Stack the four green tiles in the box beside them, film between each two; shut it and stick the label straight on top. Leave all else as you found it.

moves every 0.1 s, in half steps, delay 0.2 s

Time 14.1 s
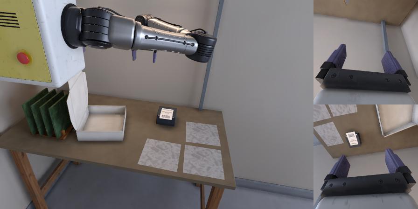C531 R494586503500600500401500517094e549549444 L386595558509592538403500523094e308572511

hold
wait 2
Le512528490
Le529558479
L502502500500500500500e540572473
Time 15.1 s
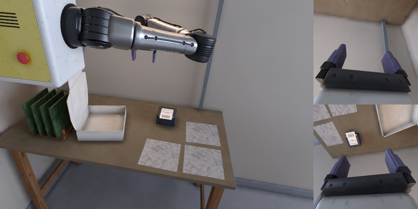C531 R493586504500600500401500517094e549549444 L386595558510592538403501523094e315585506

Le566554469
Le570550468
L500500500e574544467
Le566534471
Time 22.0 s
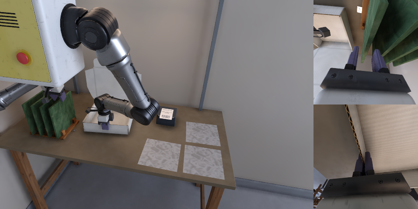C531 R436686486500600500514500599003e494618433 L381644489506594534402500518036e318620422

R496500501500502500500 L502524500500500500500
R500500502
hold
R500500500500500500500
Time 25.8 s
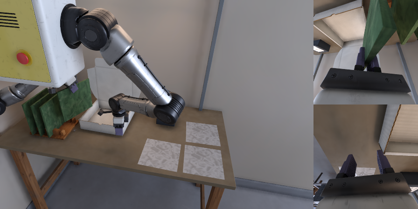C531 R469675465500600500491500600056e527599416 L401631499518591537422490562010e327623448

R596504445500478500500 L542494521509538505500
R598502445500478500500 L542494521509536507500
R598504445500478500500 L544494521509536505500
R598504445500480500500 L544496521509538505500
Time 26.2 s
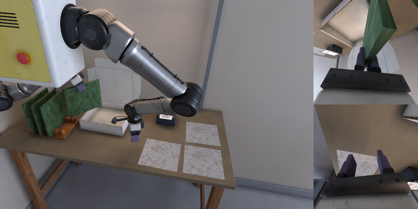C531 R490676453500600500475499597056e540583408 L410632504524590536443484580010e330621458

R596504445500480500500 L544496521509538505500
R598502445500478500500 L542494521509536505500
R598502445500478500500 L542494521509536505500
R597502447500480498500 L542494521509538505500
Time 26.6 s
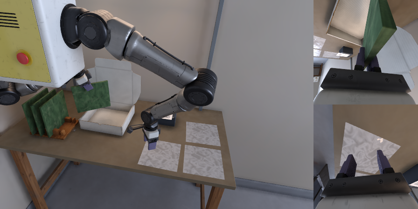C531 R510677441499600501461499592056e547568403 L420632508531589532467478592010e333619468

R589502451500480498500 L542494523509538505500
R572502459500484500500 L542494521509536505500
R554502469498488500500 L542496521511536504500
R530502485 L538496518509534505500
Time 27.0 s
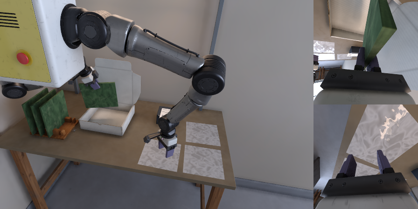C531 R529677431500600500448499585056e551558401 L429633513536589527495473596010e338615477

R512500496500498500500 L531494517509528505500
L522492512507520503500
L513494508504512501500
L505494503
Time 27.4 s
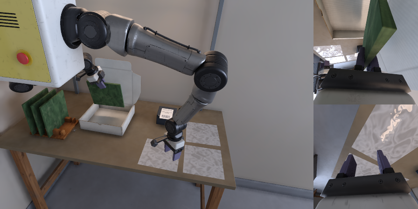C531 R533677429500600500446500584056e551556401 L436633516539589524515468594010e341612483

hold
hold
L500494502504500497500
hold
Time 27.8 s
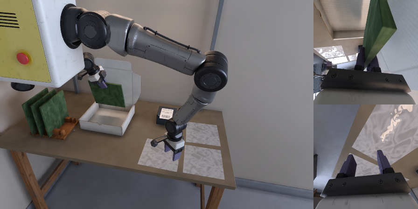C531 R533677428500600500446500584056e551556401 L437633516539589523518468593010e342611485

hold
R500512500 L501506506
R500528500 L503520516506500497500
R500552500 L505542530510500498500
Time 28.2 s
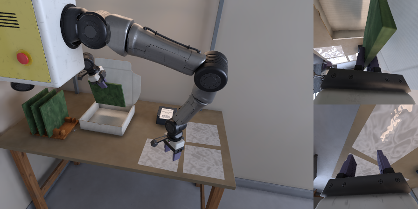C531 R533678428500600500446500584056e551557401 L437634517540589523518467593010e342611485

R502566502e481558509 L507558541510500498500
R500562502e480556512 L507562543510500498500
R500546502 L507554539510500498500
R502530500 L506532525508500499500
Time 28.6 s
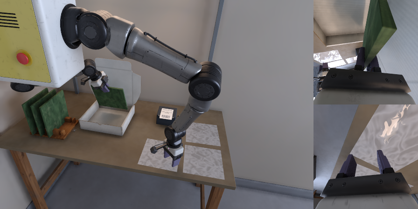C531 R533689428500600500446500584056e548565402 L439644523541587527518463591010e343612484

R502518502 L504512512
R500510502
R500508502 L499494504
L498494502
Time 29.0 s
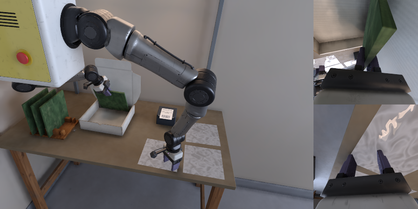C531 R533695428500600500446500584056e545572403 L440651527541586530518460590010e344611484

hold
L498494502504500499500
hold
hold
hold
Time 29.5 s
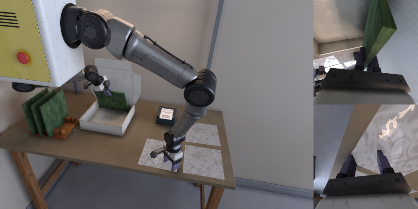C531 R533695428500600500446500584056e545572403 L440652527541586531518459590010e344611484

hold
L500492502
hold
L498492502
L498492502
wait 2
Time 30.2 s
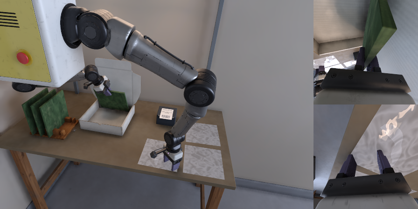C531 R533695428500600500446500584056e545572403 L440651527541586531518459590010e344611484

L498498502
R500508500500500500490 L499502504504500497500
R500508500500500500490 L499510504
R500508500500500500490 L498514502506500499500
R500508500500500500490 L497518492514500498500
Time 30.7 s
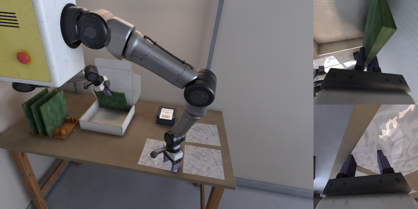C531 R533695428500600500446500584056e545572403 L440652528542585531518459589010e344612483

R498508500500500500490 L497520482520500497540
R498508500500500500490 L494518475520498499540
R498508500500500500490 L494510479520496501540
L495512483517496503540
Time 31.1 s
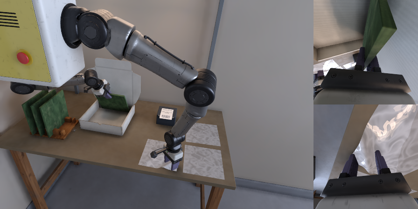C531 R533695428500600500446500584046e545572403 L440657526542582537517452586010e344614480

L496512487513494506540
R498508500500500500490 L496510490511494506540
R498508500500500500490 L496510490512494508540
R498508500500500500490 L496512488512492508540
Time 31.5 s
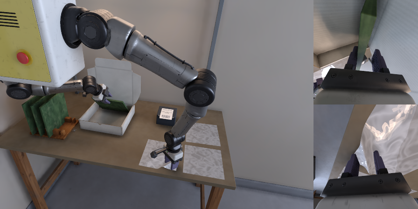C531 R533695428500600500446500584037e545572403 L439659522540578549515442580042e343617474

R498508500500500500490 L498516486510490511532
R498508500500500500490 L499532480509486517500
R498508500500500500490 L498544478506482521500
R498508498500500500490 L498552476503482520500
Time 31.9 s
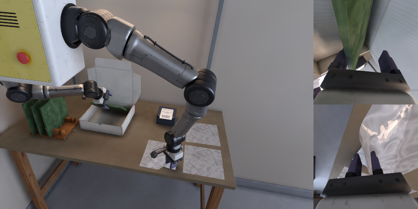C531 R533695428500600500446500584022e545572403 L438663519530575558515436575087e348619468

R496504501500500500491 L496552478503486516500
R496490501500500500495 L494552479502492510500
R495470505 L495548483499498504500
R496440515 L498544488496500503500
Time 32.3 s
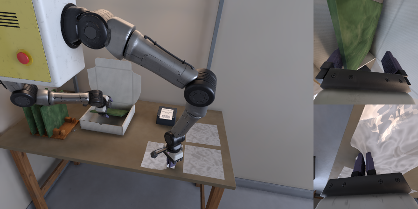C531 R533695428500600500446500584007e545572403 L438673515515576563515435575094e354620463

R492416526 L499536494492500503500
R490402534 L499528496488500502500
R486398537 L499518496484500503500
R484398537 L499512492480500503500
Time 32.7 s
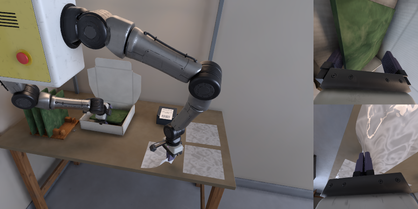C531 R532681432500600500446500584002e550558402 L437683511512578561515438577094e358621461

R484398537 L501508492479502506500
R483402543500502502500 L499508492477502506500
R480410550502504502500 L499504492477500506500
R476420561505506503500 L499494492479500506500
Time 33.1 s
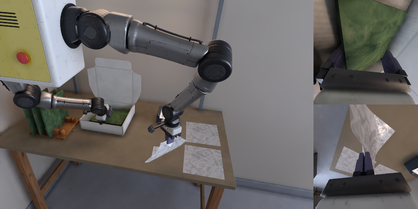C531 R529662438500600500446500584002e553546403 L437686510511585551516448584094e359621461

R471430570507510503500 L499478492478500504500
R467442581509514505500 L496458490478500504500
R462452588509516505500 L494438491481500505500
R459458594511518504500 L497438494485500505500
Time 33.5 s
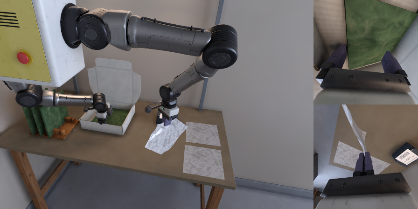C531 R524644451499600503450497586002e554537404 L437685508508592537518462591094e360620463

R459460596511518504500 L499454496488500504500
R460460598511520506500 L499476496492500501500e498496512
R461462596511520506500 L500490498
R464466587511518504500
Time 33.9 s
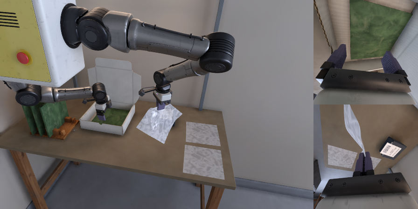C531 R516635470497599511461489592002e554545407 L436673507505596526519473594094e358619465

R470472574509514503500e491544540
R478478552507510503500
R487486533504506501500
R494496513
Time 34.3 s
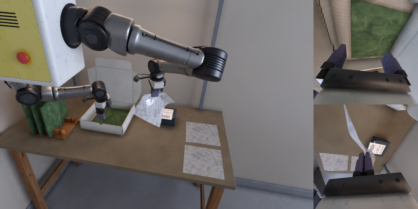C531 R508627490495598519475481595002e552557416 L436672507505597525519475595094e358619466

R499500504
R500500500
hold
hold
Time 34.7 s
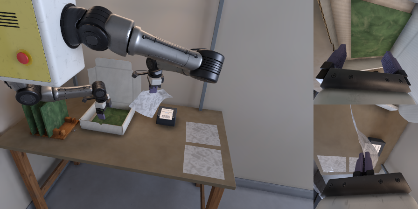C531 R506626493495598520477479595002e551558417 L436672507505597525519475595094e358619466

hold
hold
L500502498
hold
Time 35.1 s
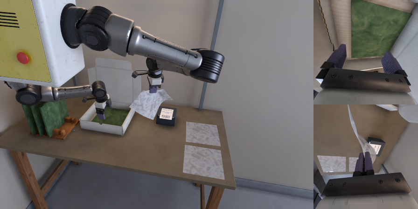C531 R506626493495598520477479595002e551558417 L436672507505597525519475595094e358619466

hold
hold
hold
hold
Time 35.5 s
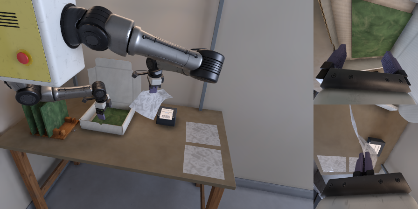C531 R506626493495598520477479595002e551558417 L436672506505597525519475595094e358619466

hold
L496490499500496500500
R498500502 L489478498500488498460
R487500508502502500500 L481462495499478494460
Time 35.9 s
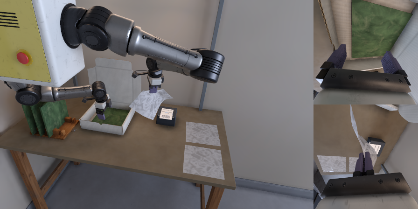C531 R506626493495598520477479595002e551558417 L436672506505597525519475595094e358619466

R472502517 L473448494500472490460
R444504532504504501500 L466438493500466488500
R422506546506504501500 L463436494500464490500
R408506556509506503500 L458442493500462490460
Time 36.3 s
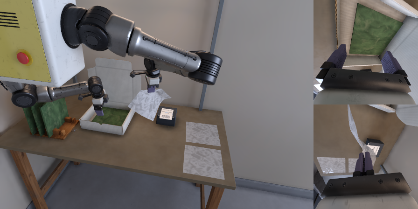C531 R501626496495598522478478595002e549564421 L431661505507596526498474597085e352621462

R404506559508506501500 L456448491500462490460
R404506559508506501500 L453456488498464488500
R404506557508506501500 L449462488500464488500
R404506557509506503500e433556574 L445468489500464488500
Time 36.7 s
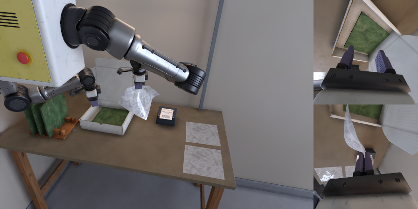C531 R483627507495596527482473595002e542577432 L423651503507596527473476593053e348623457

R404506557508506501500 L443470489500464490500
R404506559508506501500 L443470489498462490500
R402506559509506503500 L443468487498462488500
R404506557509506503500e418532565 L443470487500464488500
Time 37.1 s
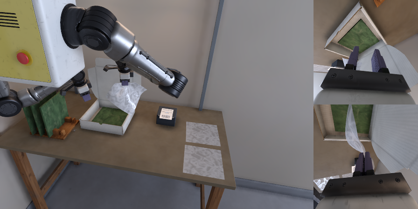C531 R461629521496594533487467593002e523593451 L410643501508595529444480580036e340625446

R406506556508506501500e417524563 L441474488500464490500
R404504559510506500500e413520559 L439478486500464490500
R406506556508506501500e412516553 L437482484500464490500
R415510549506504501500e420512544 L433488485500464490500
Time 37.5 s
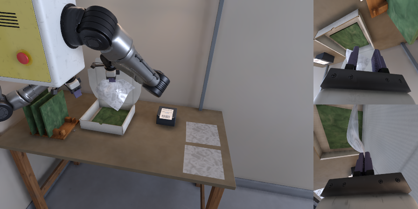C531 R440630533497592539491461592002e505599464 L397637498508595531423486563036e335625437

R431518538e435508533 L431494485500462488500
R460530517496494501500 L428498484498462488500
R489544494490488500500 L426500484498464490500
R514554475486482498500 L435500485500468490500
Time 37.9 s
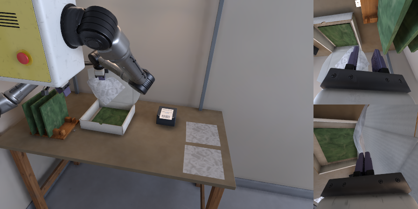C531 R426634541497592540492460591002e491601472 L382635495507594533408493539036e328623425

R526560463481480497500 L445500487501472492500
R537564455479476495500 L460500491499480494500
R542566450479472493500e537498478 L475500496499488496500
R546566448479472493500e537496480 L489500498
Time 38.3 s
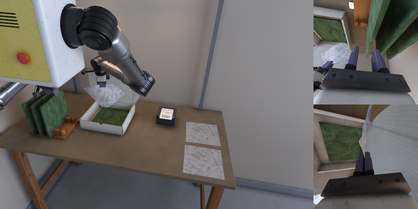C531 R429645535494595529480470593002e493602469 L371635492506594534402499521036e323621416

R544568446479472493500
R542570446476474492500
R540572451476476488500
R539570453478476488500
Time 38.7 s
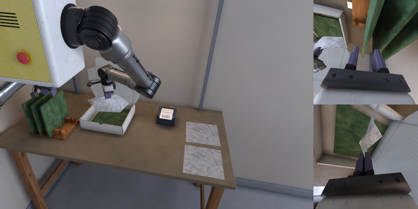C531 R439661523495599511458488590002e501602463 L369635492506594534402500518036e322620413

R537572455478478488500
R533570458475486486500
R526568463475494484500e475508508
R512560478
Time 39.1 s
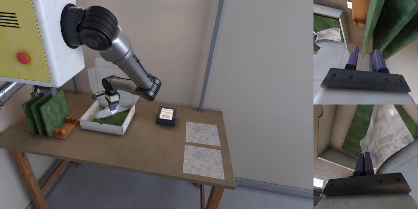C531 R447674514503600496445505583002e501603461 L369635492506594534402500518036e322620413

R505552493
R500540500505500503500
R497526505507500505500
R499512504
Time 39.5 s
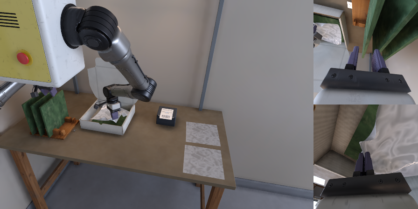C531 R449687510509599487444516582002e496606462 L369635492506594534402500518036e322620413

hold
hold
hold
hold
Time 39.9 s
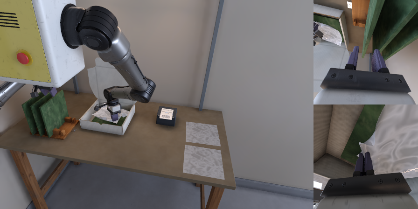C531 R449689511507599490444512582002e494607461 L369635492506594534402500518036e322620413

hold
hold
hold
hold
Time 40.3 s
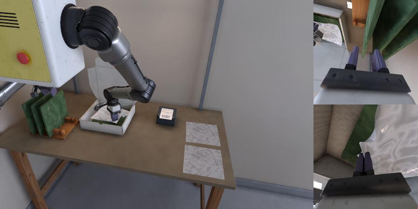C531 R449689511507599490444512582002e495607461 L369635492506594534402500518036e322620413

hold
hold
hold
hold
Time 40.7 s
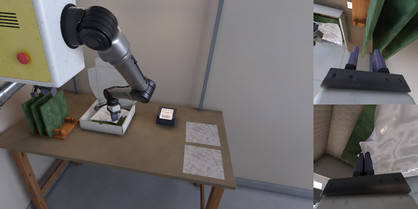C531 R449689511507599490444512582002e495607461 L369635492506594534402500518036e322620413

hold
hold
hold
hold
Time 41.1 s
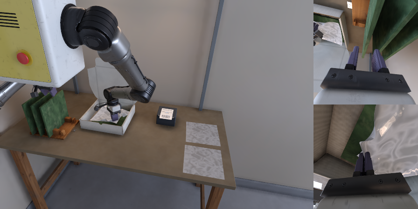C531 R449689511507599490444512582002e495607461 L369635492506594534402500518036e322620413

R500502500502500502500 L500514500
R498504500505500503500 L500530500
R500506500507500505500 L500548498
R500508500511500506500 L500558500500500500464
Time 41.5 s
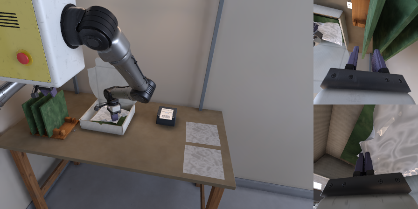C531 R449689511506599491444511582002e495607461 L369637492506594534402500518036e322620413

R500508500512500508500 L500554500
R502508500511500506540 L500540500
R502504498507500505540 L500520500
R505502493502500502540
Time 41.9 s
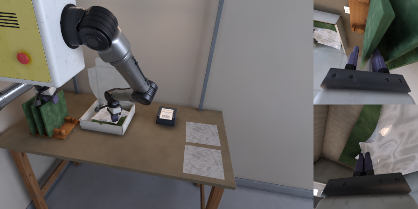C531 R449691511501600499444501583002e497608457 L369649492506594534402500518033e320618410

R509500490500500500540
R508500488500500500540 L500500500
R508500487500500500533
R508500488
